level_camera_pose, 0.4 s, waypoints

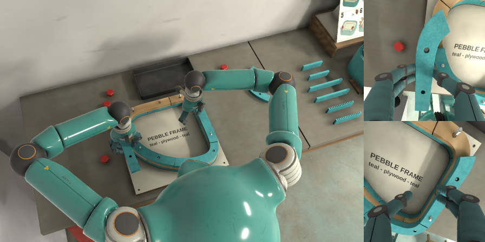R 83 1216 746, 0 100 0, 65 0 76, 48, tips 0 -33 145, 12 32 147, -12 32 147. L -156 1200 601, 0 100 -1, 91 0 41, 29, tips 0 23 145, 12 -23 146, -12 -23 146. Base. Camera 1325, 3 86 51, 100 -4 0
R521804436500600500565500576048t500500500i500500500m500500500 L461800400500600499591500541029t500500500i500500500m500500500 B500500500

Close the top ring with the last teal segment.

R541804456501600500573499568047 L473800420500600500599500489015t500488496i500510497m500509498
